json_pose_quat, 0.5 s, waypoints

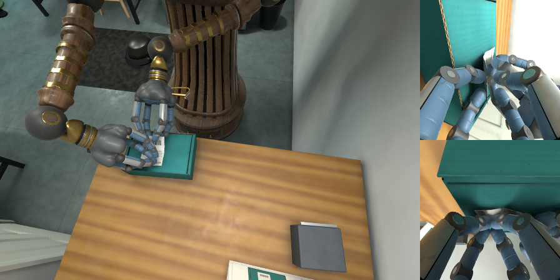R 714 -15 895, -5 65 -76, -75 48 45, 5, tips 0 -10 177, 11 1 178, -1 14 180, -14 0 179. L 643 -24 908, 91 4 -41, 26 72 65, 25, tips 0 22 179, 24 0 179, 0 -23 180, -22 0 179. Base. Camera 881 234 1531, -38 -10 -92, -17 98 -4
{"right": {"position": [0.714, -0.015, 0.895], "rotation": [0.123, -0.396, 0.851, 0.323], "gripper": 0.005, "thumb": [0.000, -0.010, 0.177], "index": [0.011, 0.001, 0.178], "middle": [-0.001, 0.014, 0.180], "ring": [-0.014, 0.000, 0.179]}, "left": {"position": [0.643, -0.024, 0.908], "rotation": [0.499, 0.306, 0.781, 0.219], "gripper": 0.025, "thumb": [0.000, 0.022, 0.179], "index": [0.024, 0.000, 0.179], "middle": [0.000, -0.023, 0.180], "ring": [-0.022, 0.000, 0.179]}, "base": [0.000, 0.000, 0.000]}

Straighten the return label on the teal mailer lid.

{"right": {"position": [0.712, -0.015, 0.882], "rotation": [0.119, -0.395, 0.853, 0.321], "gripper": 0.028, "thumb": [0.000, -0.035, 0.187], "index": [0.025, -0.010, 0.184], "middle": [0.000, 0.013, 0.179], "ring": [-0.013, 0.000, 0.179]}, "left": {"position": [0.604, -0.027, 0.903], "rotation": [0.498, 0.305, 0.781, 0.220], "gripper": 0.024, "index": [0.023, 0.000, 0.179], "middle": [0.000, -0.022, 0.179], "ring": [-0.022, 0.000, 0.178]}}
